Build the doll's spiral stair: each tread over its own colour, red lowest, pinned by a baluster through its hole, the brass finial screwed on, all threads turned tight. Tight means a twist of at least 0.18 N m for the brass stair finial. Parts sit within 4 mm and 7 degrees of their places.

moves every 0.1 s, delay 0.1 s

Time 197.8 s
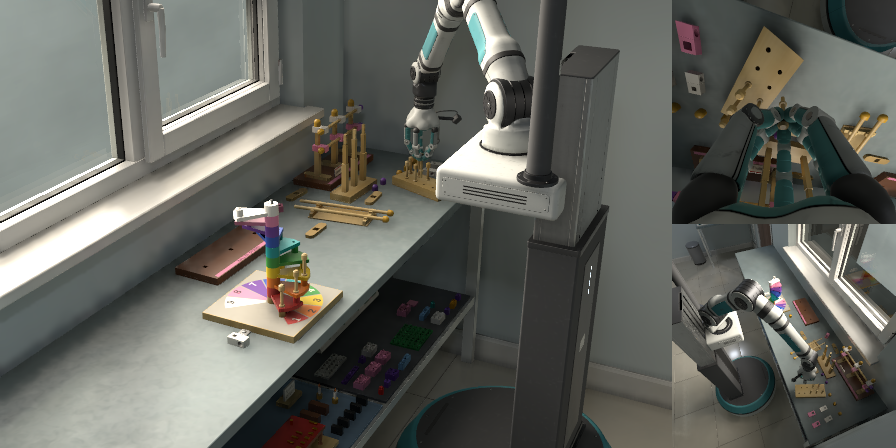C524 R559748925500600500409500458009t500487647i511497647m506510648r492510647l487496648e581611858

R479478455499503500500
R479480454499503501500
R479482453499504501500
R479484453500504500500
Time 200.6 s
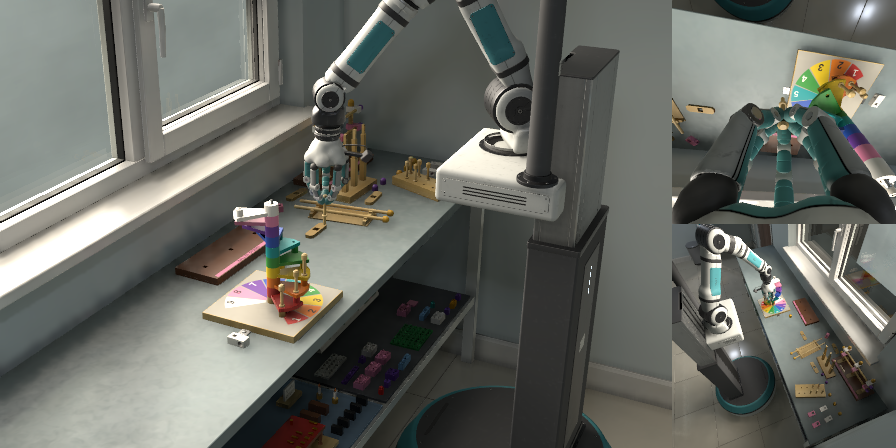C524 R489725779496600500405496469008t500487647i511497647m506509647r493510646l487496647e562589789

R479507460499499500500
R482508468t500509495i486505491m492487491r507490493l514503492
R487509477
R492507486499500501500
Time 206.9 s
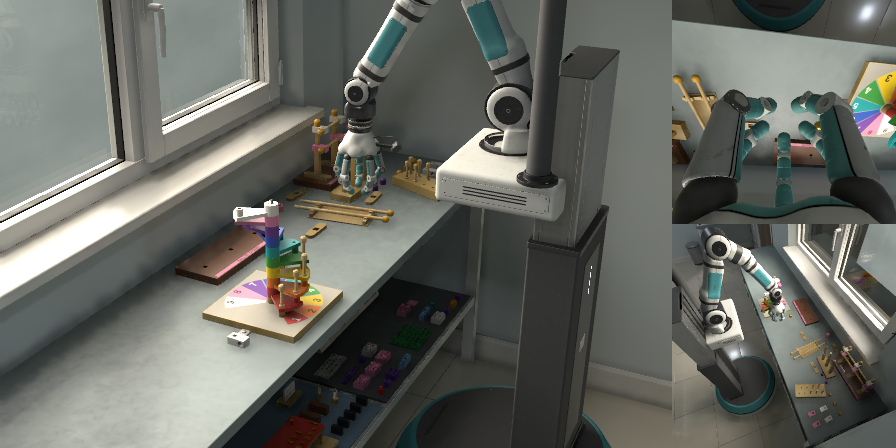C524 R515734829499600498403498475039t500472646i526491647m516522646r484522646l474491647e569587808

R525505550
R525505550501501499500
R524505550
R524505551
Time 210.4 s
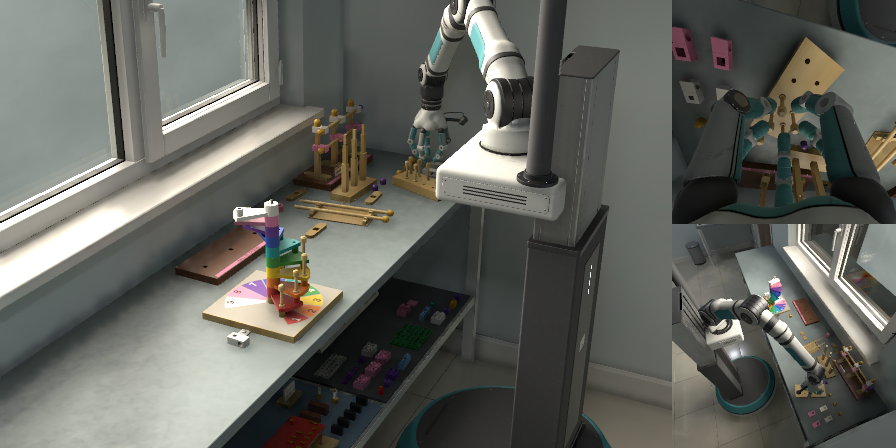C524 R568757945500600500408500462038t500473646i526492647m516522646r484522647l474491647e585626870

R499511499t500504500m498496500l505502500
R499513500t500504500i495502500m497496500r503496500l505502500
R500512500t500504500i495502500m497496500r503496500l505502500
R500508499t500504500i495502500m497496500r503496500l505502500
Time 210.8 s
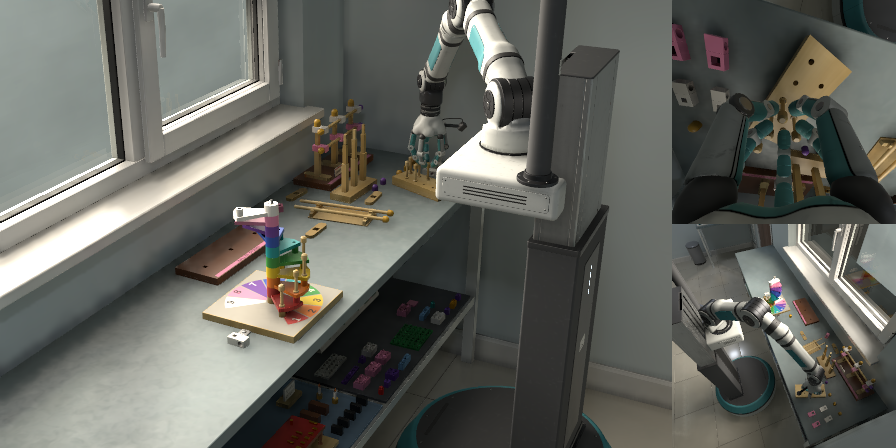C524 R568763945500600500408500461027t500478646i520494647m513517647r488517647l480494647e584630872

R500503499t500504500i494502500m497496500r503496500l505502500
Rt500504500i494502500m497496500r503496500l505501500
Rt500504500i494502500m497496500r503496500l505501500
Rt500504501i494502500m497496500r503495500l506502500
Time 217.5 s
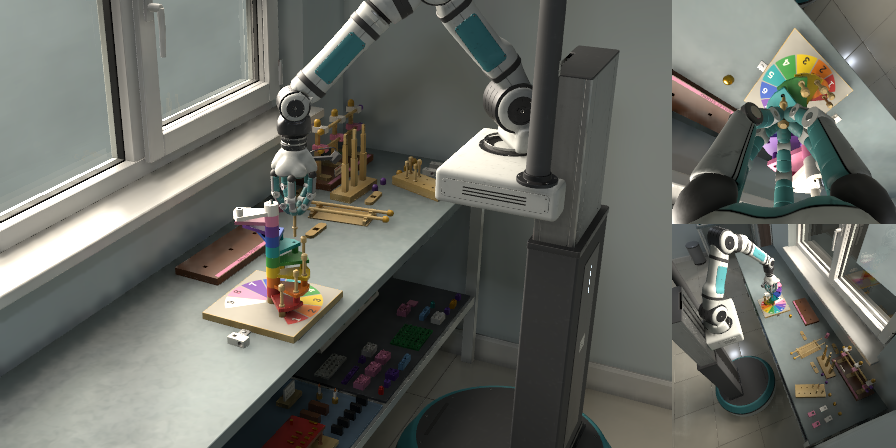C524 R473726771501600500434500425009t500487647i512497648m507510646r493510647l488497647e550597785

R502505500
R502504500
R501504501
R501504501m494490494l514503492
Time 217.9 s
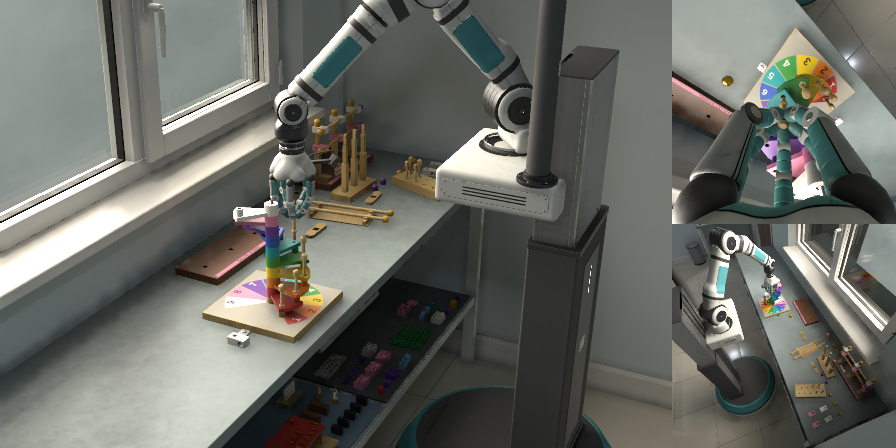C524 R474728771501600500434500425009t500487647i512497648m507510646r493510647l488497647e549598785

R501504500
R502503500
R502502500
R503500500
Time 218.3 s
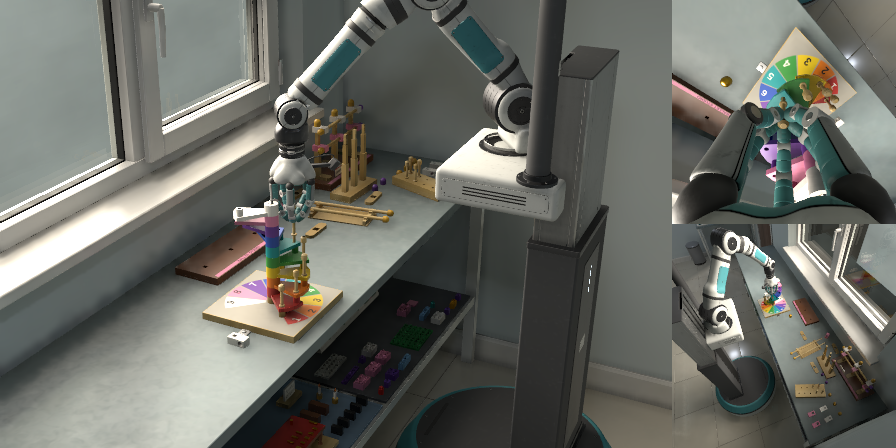C524 R473730771501600500434500425009t500487647i512497648m507510646r493510647l488496647e548599785

R503499499
hold
R501501500
R501503501
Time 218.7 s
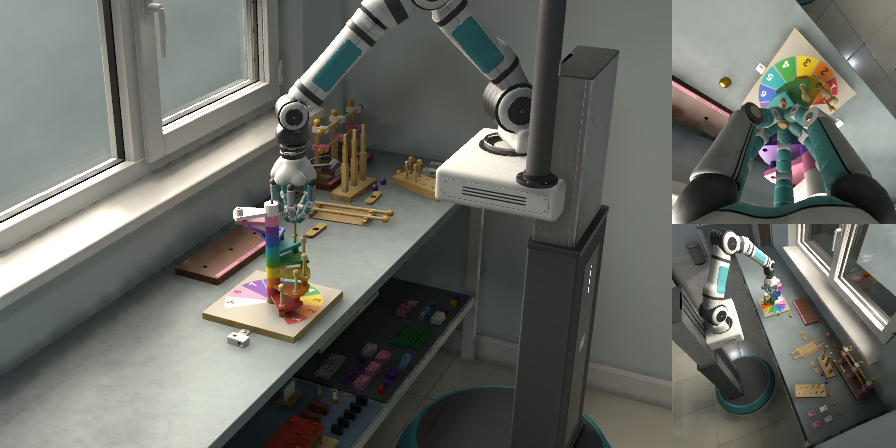C524 R474730770501600500434500425009t500487647i512497648m507510646r493510647l488496647e548598785

R502504501
R502504500
R501504500
R501503501
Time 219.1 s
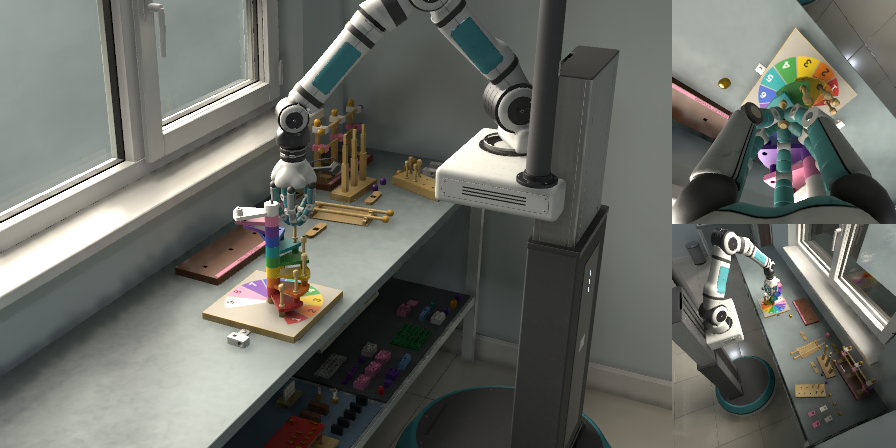C524 R474732770501600500434500425009t500487647i512497648m507510646r493510647l488496647e547600784

R501503501
R501503501
R501502500
hold
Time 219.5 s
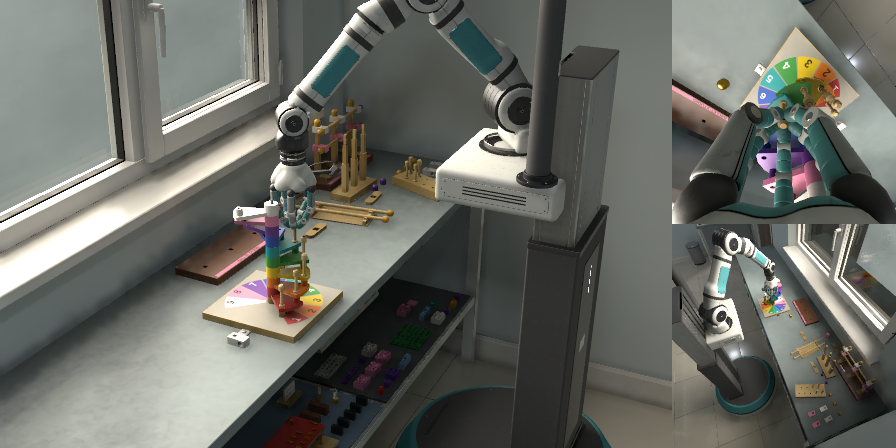C524 R474734771501600500434500425009t500487647i512497648m507510646r493510647l488496647e546600784

hold
hold
Rt500508496i486504492m495491494r507488492l513504493
Rt500503498i494502497m498496497r503495497l506502497
Rt500499500i500501500m500501500r500501500l500499500
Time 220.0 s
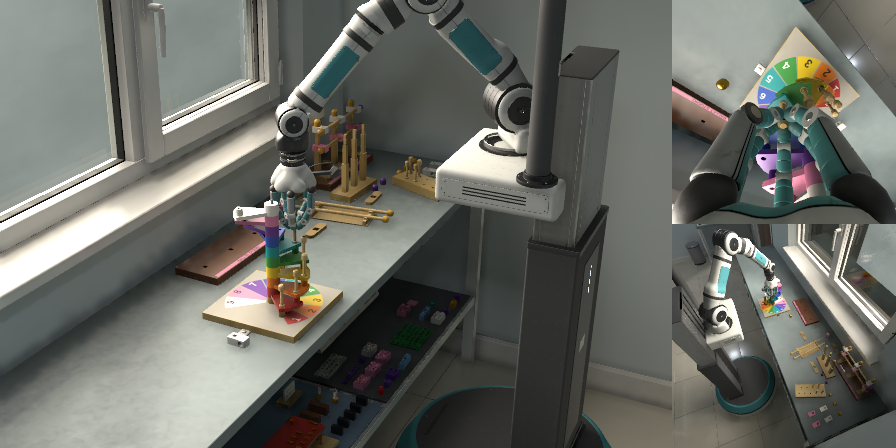C524 R474734771501600500434500425009t500487647i512497648m507510646r493510647l488496648e546600784

Ri501500500
Rm500501500r499500500l499500500
R502498501t500499499i501500499m501500499r499500499
R502492501t500498499i502499499m501501499r499501499l498500499
R503485502t500494500i506498499m503504500r496505499l494498499
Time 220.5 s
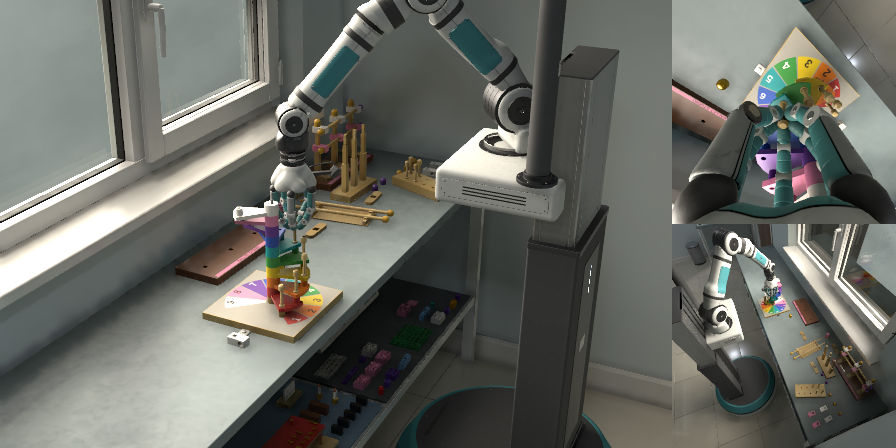C524 R474734771501600500434500425012t500485647i513497648m508511646r492511647l486496648e546600784

R507480508t500492500i509496499m505507501r495508500l491497499
R511479517500501500500t500490500i510496499m507509500r494509500l490497499
R517484530500503500500t500492500i509496500m506508500r495508500l492497500
R522491541500504500500t500496500
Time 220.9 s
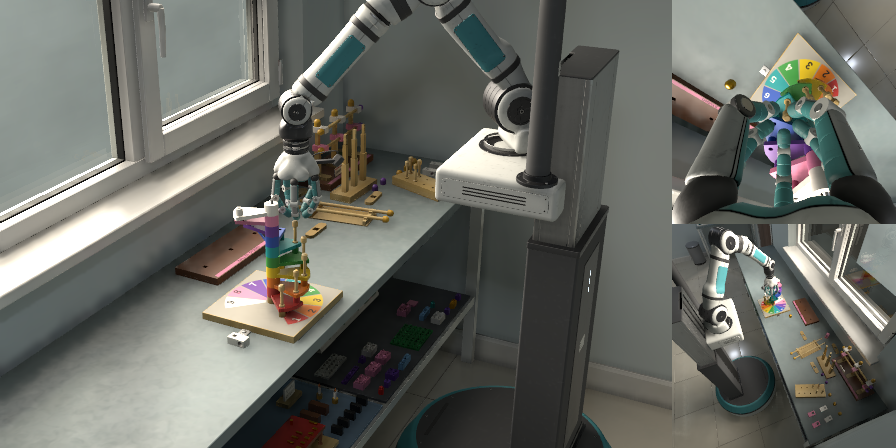C524 R477726776501600500433500426031t500475646i522493646m513518646r486519646l477493646e553594788

R525496546500504500500
R525499547501504500500i501500500
R525501547501504500500
R524502547500505500500
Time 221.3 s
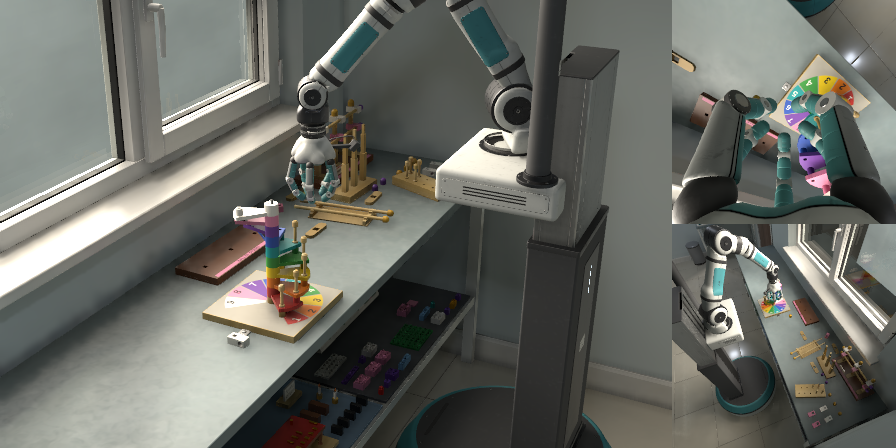C524 R487725796500600500429500430039t500472646i527491647m516522646r484523646l474491647e560590796

R524503547500505500500
R525504547501505500500
R524504547501505500500
R524505547501504500500
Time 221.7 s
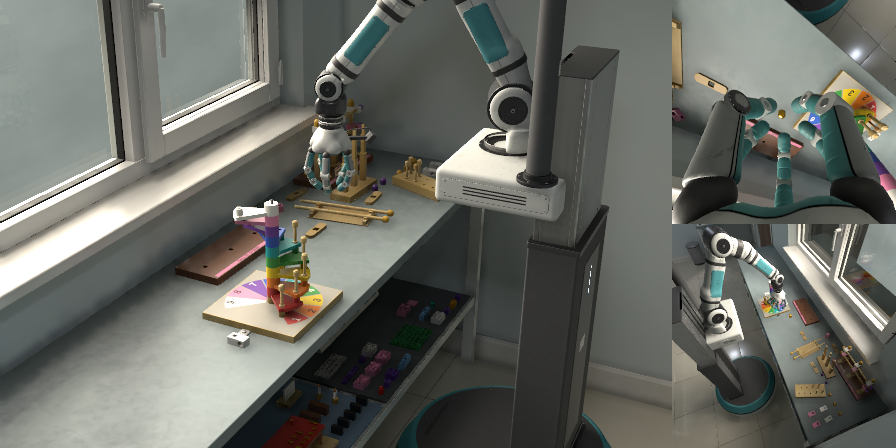C524 R498727816500600499423500436039t500472646i527492647m516522646r484523646l474491647e565588803

R524506547501504499500
R524506547501505499500
R524506547500505500500
R524506547500504500500
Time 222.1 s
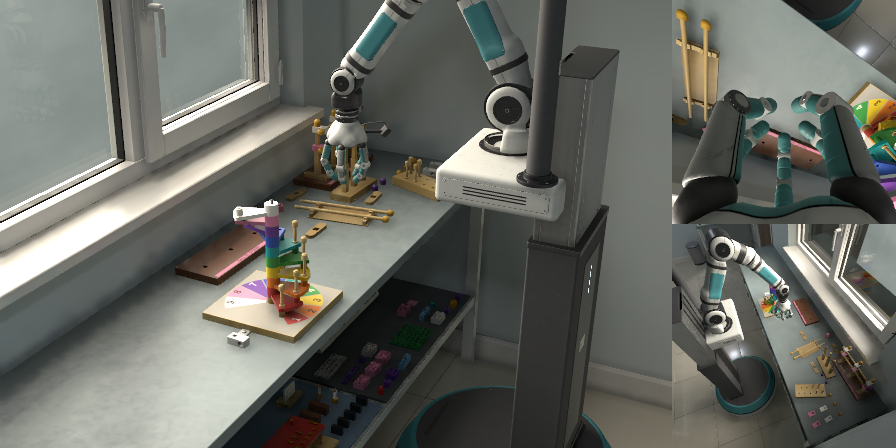C524 R508730837501600499419500441039t500472646i527492647m516522646r484523646l474491647e567589811

R524506547501504500500
R524507547501504500500
R524507547501504500500
R523507547501504500500
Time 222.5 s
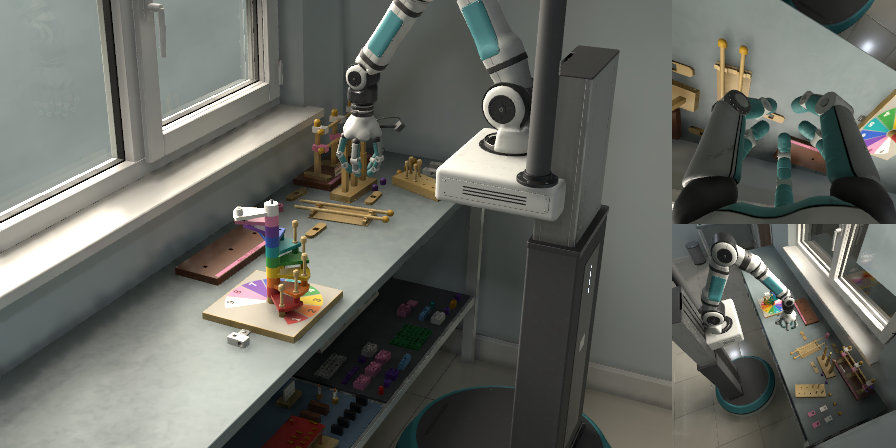C524 R518733858500600499416500446039t500472646i527492647m516522646r484523646l474491647e568591821

R523508547501503500500
R524508546501503500500
R524508546
R523508546501502500500
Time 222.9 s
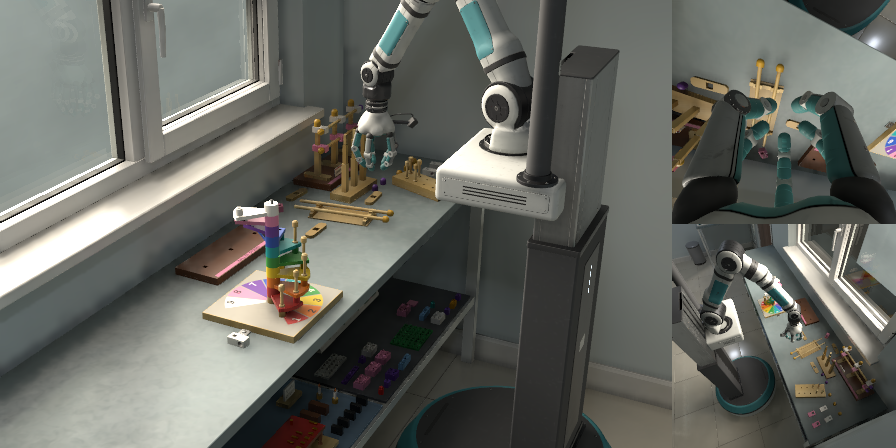C524 R528737878500600499413499451039t500472646i527492647m516522646r484523646l474491647e570595832

R523508546501502500500
R523509546500502500500
R523510546
R523510546501501500500
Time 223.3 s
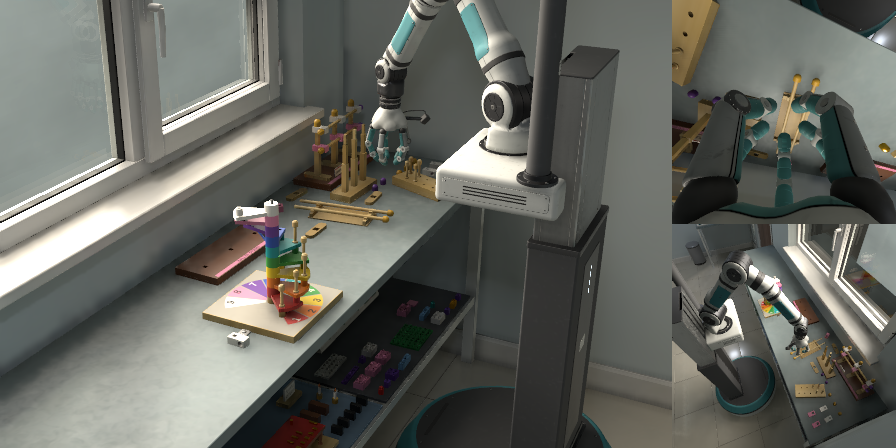C524 R537741899500600499412499453039t500472646i527492647m516522646r484523646l474491647e572602845

R523510546
R523510545501501500500
R523511545
R522512544501501499500
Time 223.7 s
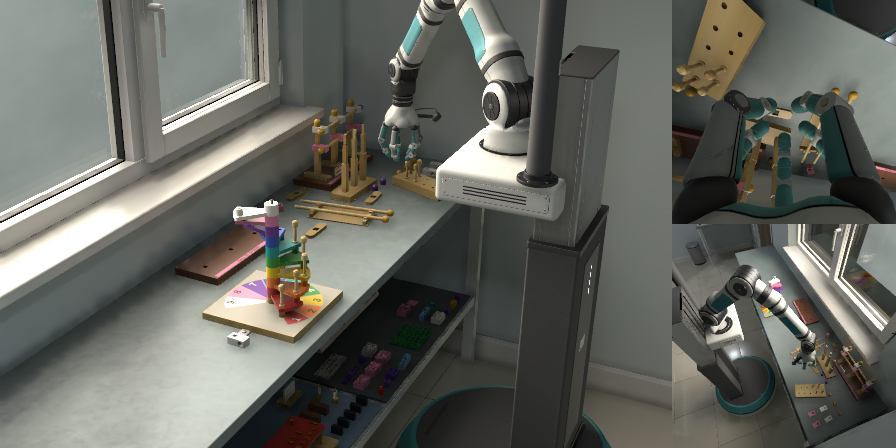C524 R547746919499600499411499454039t500472646i527492647m516522646r484523646l474491647e576611856

R521513542
R519513538501501500500
R515513529
R511512521
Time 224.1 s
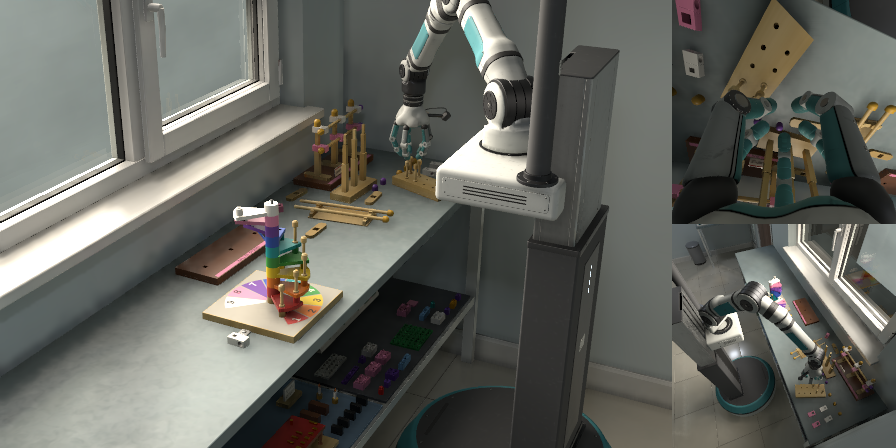C524 R556752937500600499411500455039t500472646i527492647m516522646r484523646l474491647e579622866

R507510512
R503507506
hold
hold
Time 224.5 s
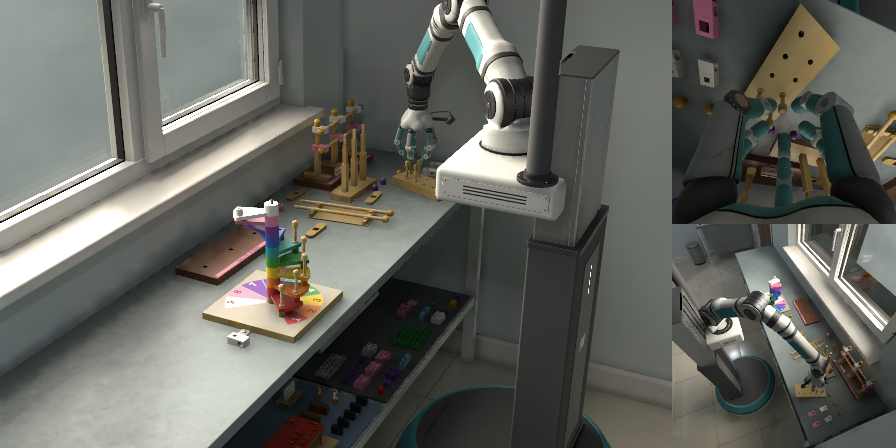C524 R558756942500600499411500455039t500472646i527492647m516522646r484523646l474491647e580626869

R501499498
hold
hold
hold
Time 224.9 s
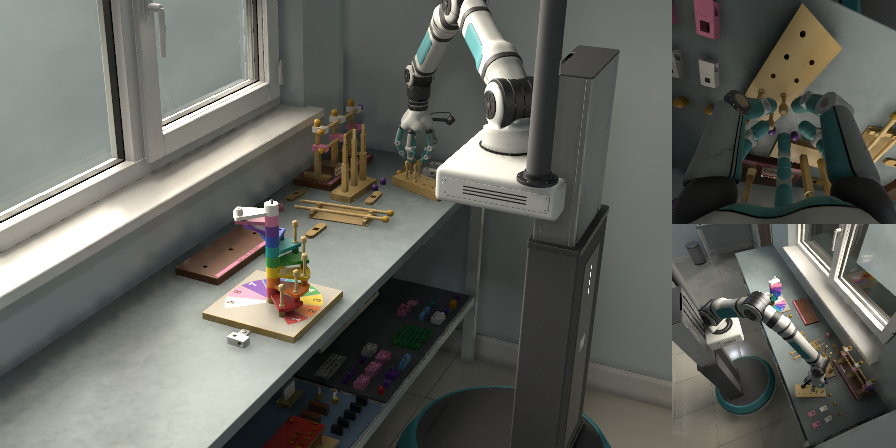C524 R558756943500600500411500455039t500472646i527492647m516522646r484523646l474491647e580626869

R499499498
hold
R500498498
hold
hold
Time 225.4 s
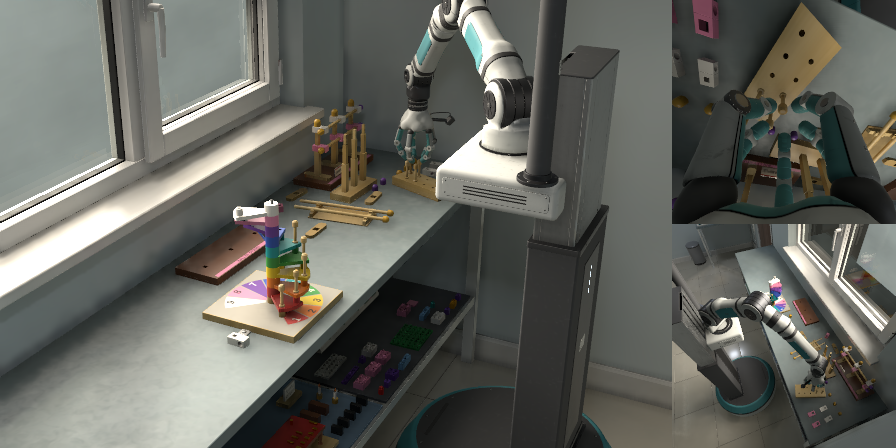C524 R558756942500600500411500455039t500472646i527492647m516522646r484523646l474491647e580626869

hold
R500503499t500503500i497501500m499498500r501498500l504501500
R501507500t500505500i495501500m497497500r502497500l505502500
R501512500m497497500r502497500l505502500
R501514500t500504500i495502499m497496500r502496500l506502499
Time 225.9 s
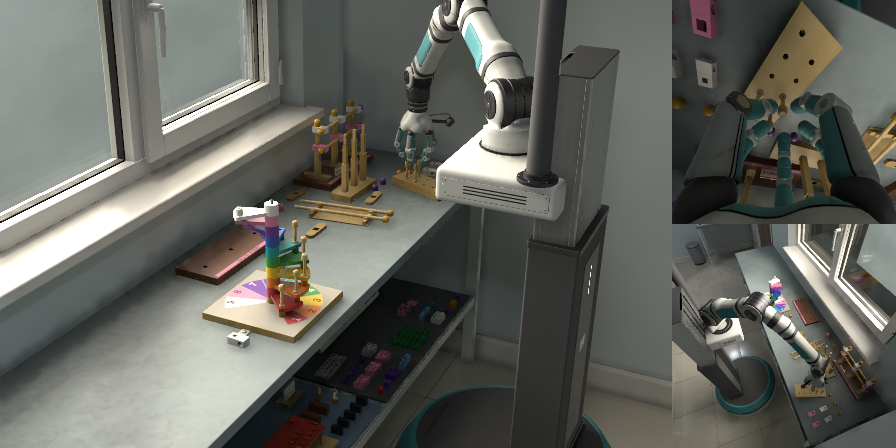C524 R558759942500600500411500455034t500476646i524492647m515521646r485521646l477493647e579628870

R501513499t500504500i495502499m498496500r502496500l506502499
R500509499t500504500i495502500m498496500r502496500l505502500
R500504499t500505500m497496500r503497500l504501500
Rt500505500i496501500m497496500r503497500l505501500
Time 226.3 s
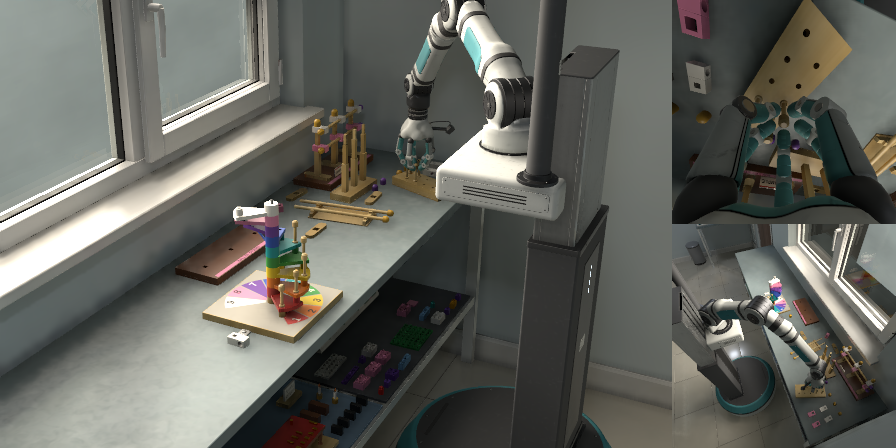C524 R558764943500600500411500455024t500481646i518494646m512516647r487517646l483495647e579631871

Rt500505500i495501500m497496500r503496500l505501500
Rt500505500i495501500m497496500r503496500l505502500
Rt500505500i495502500m497496500r503496500l505502500
R500497499t500505500i495502500m497496500r503496500
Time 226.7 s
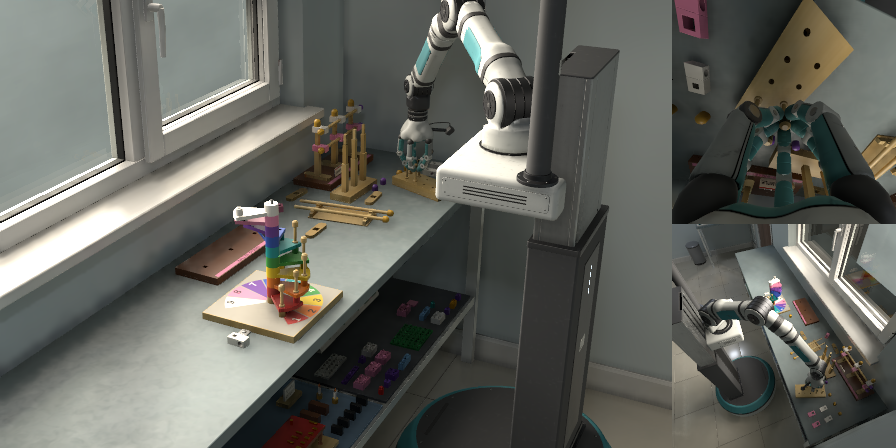C524 R558764943500600500411500455014t500486647i514495647m509513647r490513647l487496647e579631871

R500491499t500499500i500500499m500500499r503496500l501500499
R500483498t500503498i495501497m497495497r502496498l506502497
R497475492t500507496i490503494m494491494r505493494l511503494
R493470485500499500500t500510494i486505492m491488492r507490492l514505491
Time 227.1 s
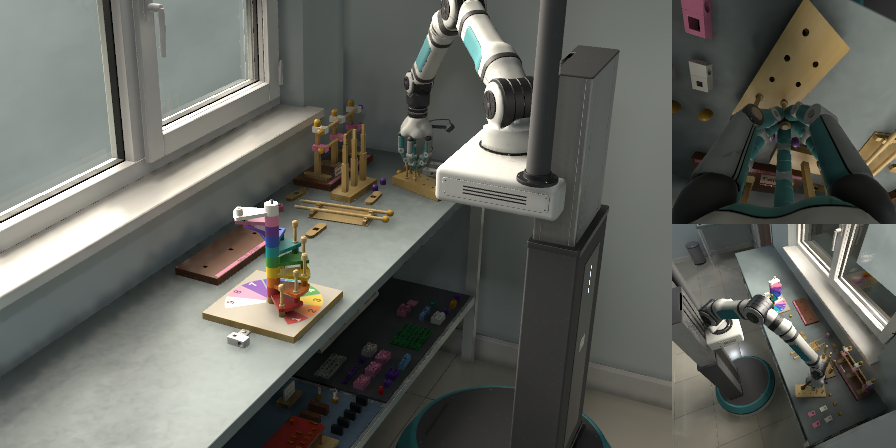C524 R558759942500600500411500455011t500487647i513496647m509512647r492511647l488496647e579626869

R486470473500498500500
R480474463500497500500i487504493
R476479457500496500500
R475481455499495500500
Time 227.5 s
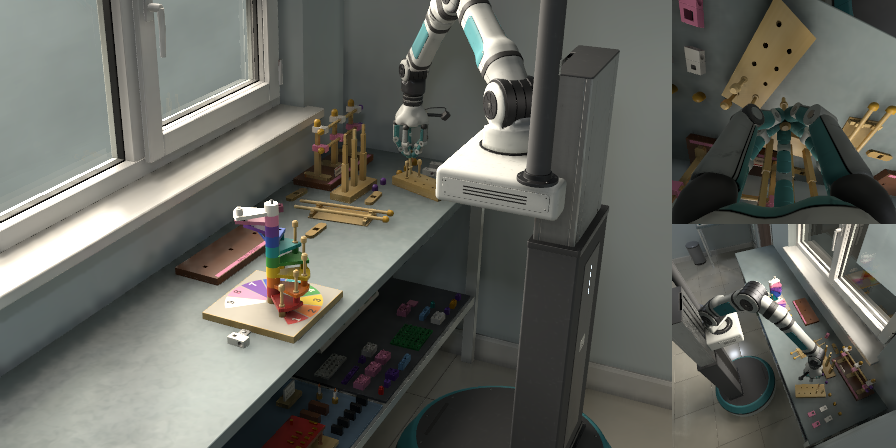C524 R551748929500600500412500452009t500489646i512496647m508511647r492511646l489496647e576613859

R476483455499495500500
R476484455499495500500
R475485455500494500500
R475485455500494500500
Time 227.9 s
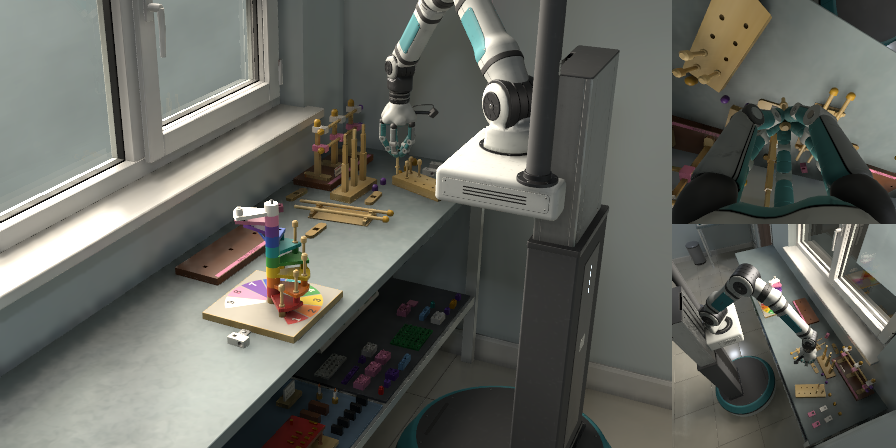C524 R540741910500600500416500445009t500489646i512496647m508511647r492511646l489497647e572603846

R476486455499494501500
R476487455499494501500
R475487455499493500500
R475487455499493500500
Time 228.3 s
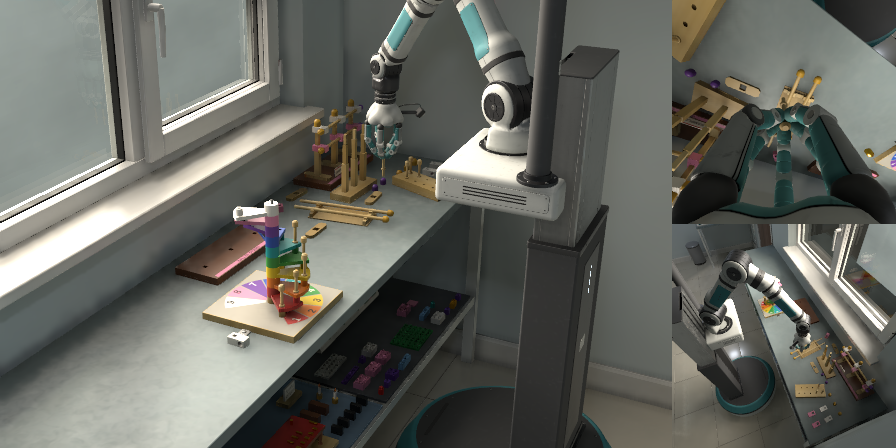C524 R529735890500600500422500437009t500489646i512496647m508511647r492511646l489497647e570596834

R475488455500493500500
R476488454500493500500
R476488454499492501500
R475488455499492501500
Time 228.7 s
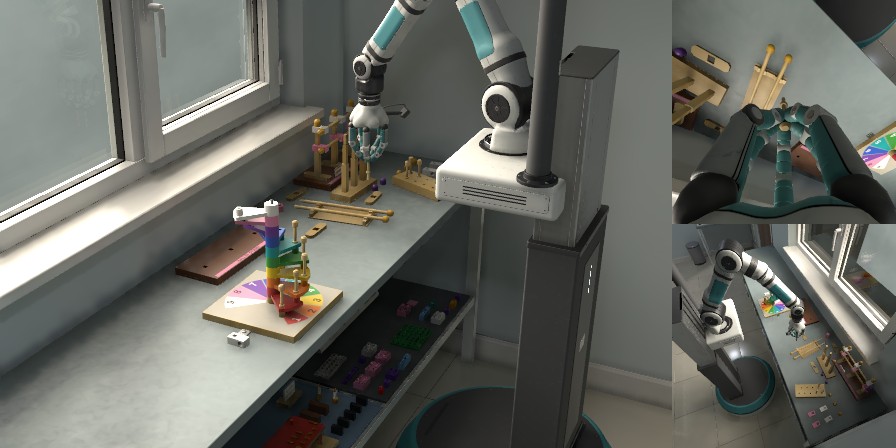C524 R517730870500600501429501429009t500489646i512496647m508511647r492511646l489497647e568591823

R475489456499492500500t500508496i487503492m493488492r507491493l512505493
R475489455499491500500
R476489455499491500500
R476489455499491501500
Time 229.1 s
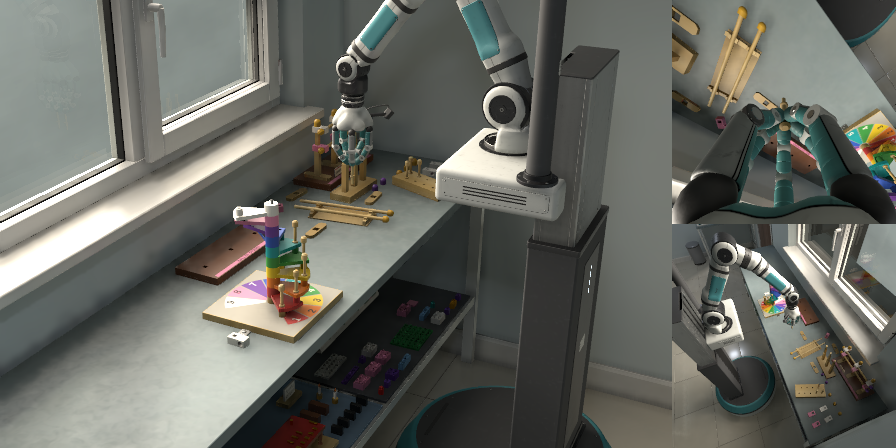C524 R506725850500600500439500420009t500489646i512496647m508511647r492511646l489497647e567589813

R475490455499491501500
R475490455500491500500
R476490455500491500500
R476490455499492501500
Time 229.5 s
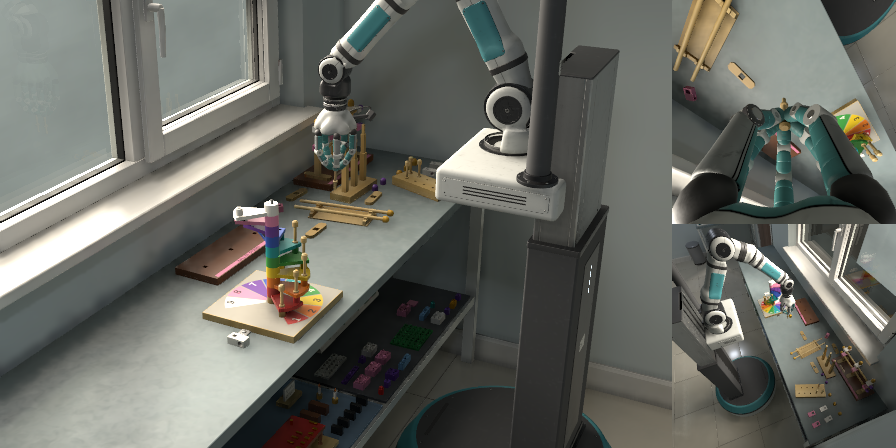C524 R495721830500600501451501413009t500489646i512496647m508511647r492511646l489497647e565589805

R476491455499492501500
R476491455499492500500
R476492455499492500500
R476492455499492501500
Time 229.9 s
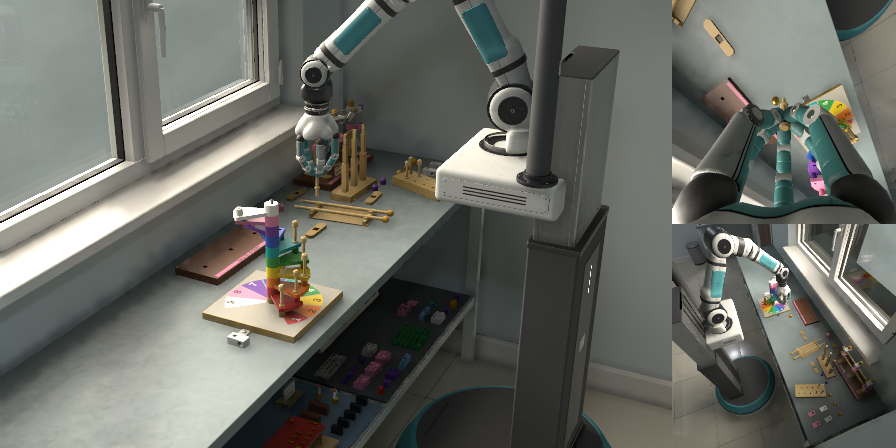C524 R483717810500600500462500408009t500489646i512496647m508511647r492511646l489497647e561590799

R476493455499492501500
R476493455499493500500
R477496457500493500500
R479498460500494500500
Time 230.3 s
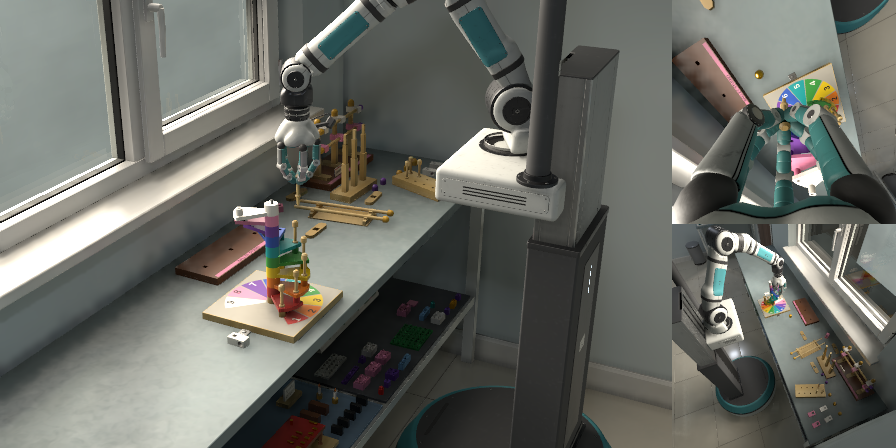C524 R472715790500600500473500404009t500489646i512496647m508511647r492511646l489497647e554593792

R484500467499495501500
R489502475499496501500
R493503484
R497504492499499500500
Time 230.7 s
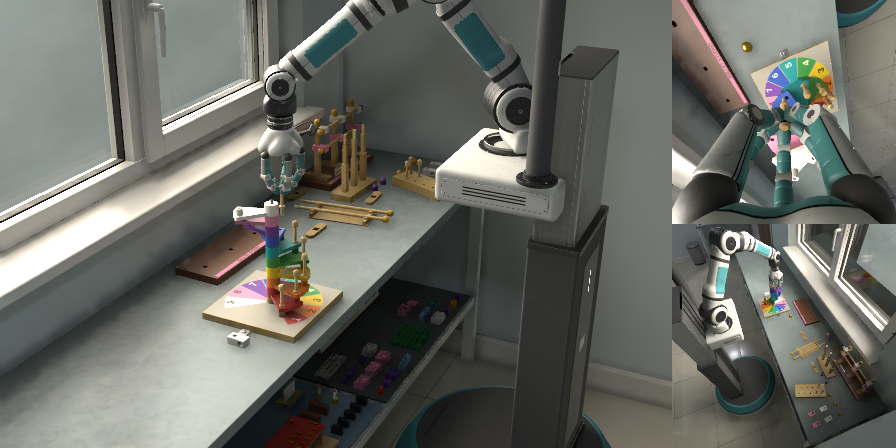C524 R466716776500600500480500402009t500489646i512496647m508511647r492511646l489497647e550597787

R500502497
hold
R501498501500500501500
R501499501
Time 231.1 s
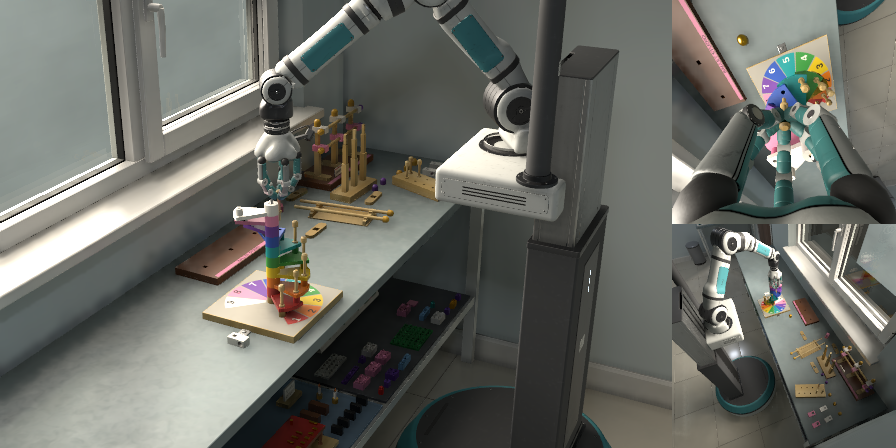C524 R465717775500600499480499402009t500489646i512496647m508511647r492511646l489497647e549597787

hold
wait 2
R503499501
R503499502
hold
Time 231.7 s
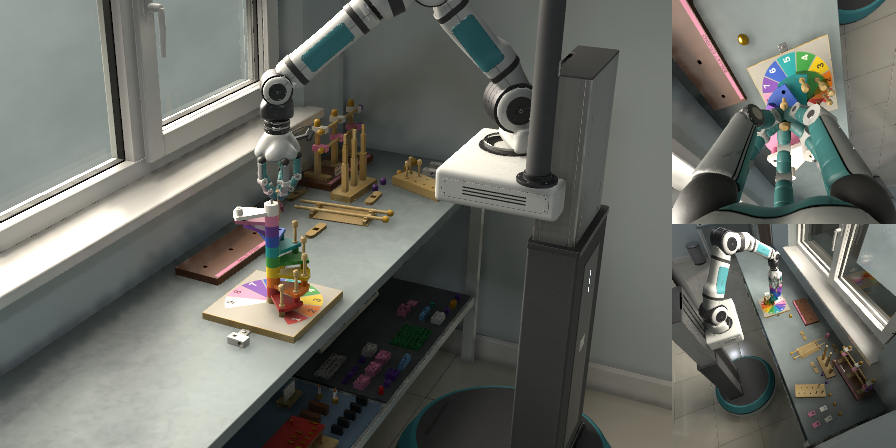C524 R465717775500600500480499402009t500489646i512496647m508511647r492511646l489497647e549597787

hold
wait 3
Rt500509495i487502493m494489493
hold
hold
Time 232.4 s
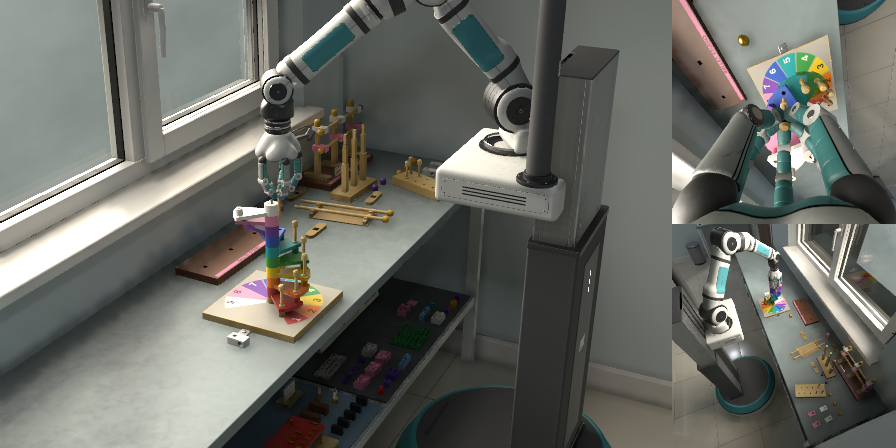C524 R465717775500600500480499402009t500489646i512496647m508511647r492511646l489497647e549597787

R502500501
R502502501500500499500
R501504502
R501505502499500499500
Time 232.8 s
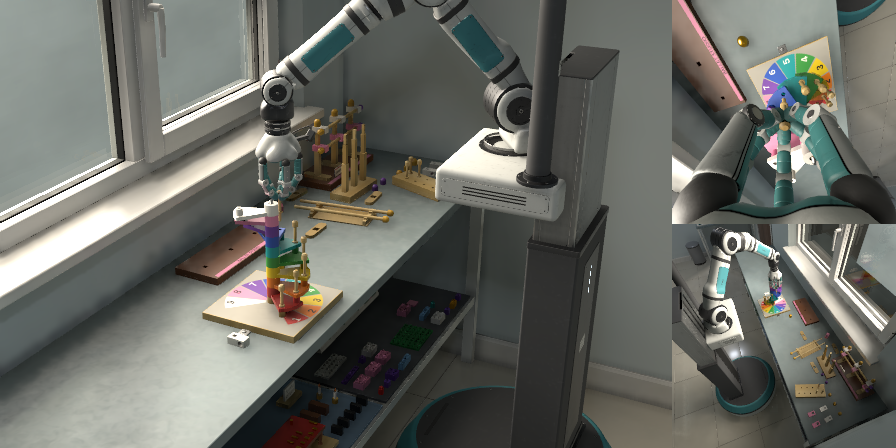C524 R465718776501600500480500402009t500489646i512496647m508511647r492511646l489497647e548598787

R501504501
R501504501
R501505501
R502505501
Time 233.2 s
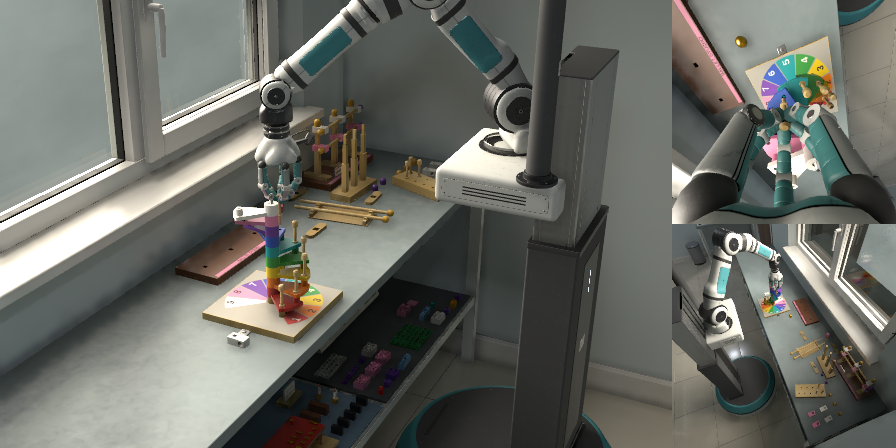C524 R465721776501600499480499402009t500489646i512496647m508511647r492511646l489497647e547599787

R502504500
R501504500
R501504500
R501503501
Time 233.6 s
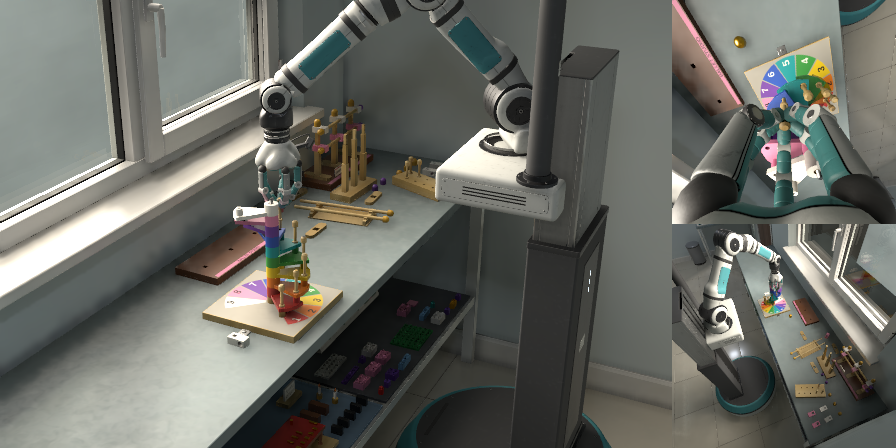C524 R465723776501600499480499402009t500489646i512496647m508511647r492511646l489497647e546600787

R502502501i487503492m493489493l513504492
R503501500
hold
hold
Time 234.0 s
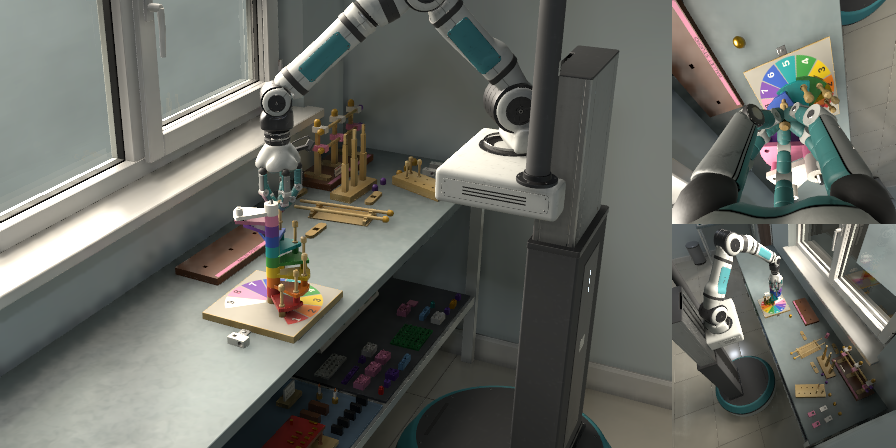C524 R465724776501600499480499402009t500489646i512496647m508511647r492511646l489496647e546600787

R501500501
R501501501
R502503500
R502504500
R501504501
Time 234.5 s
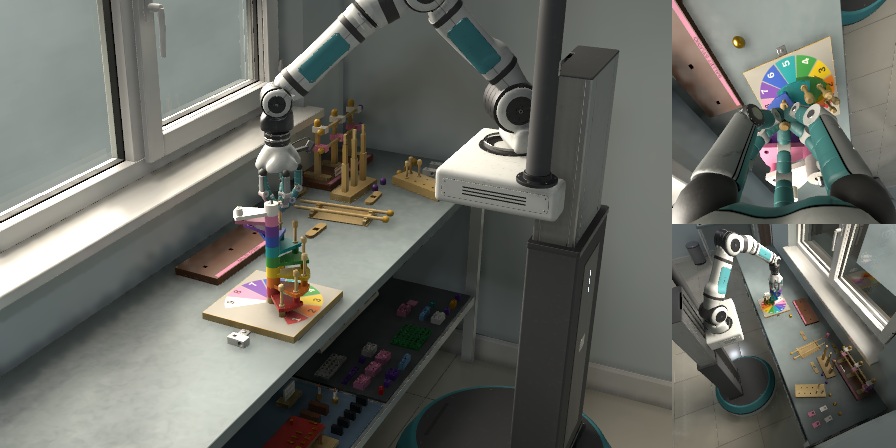C524 R465725776501600499480499402009t500489646i512496647m508511647r492511646l489496647e545601787

R501504501
R501504500
R501503500
R501502500
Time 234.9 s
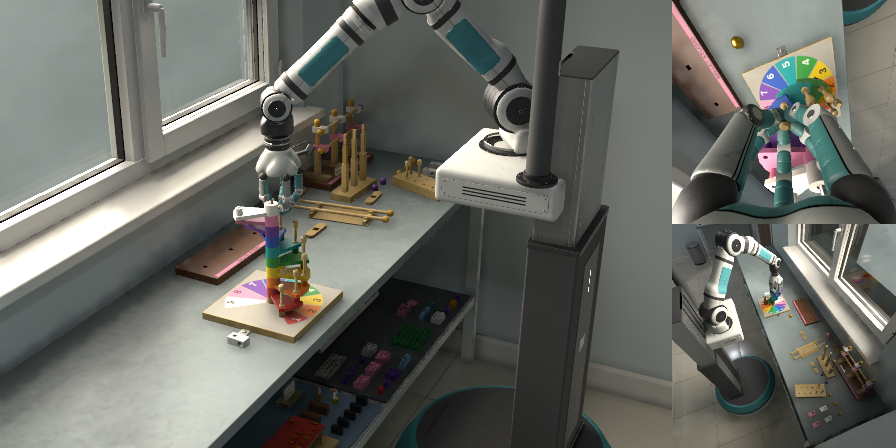C524 R465728776501600499480499402009t500489646i512496647m508511647r492511646l489496647e544601787

hold
hold
R502499501
Rr506491494
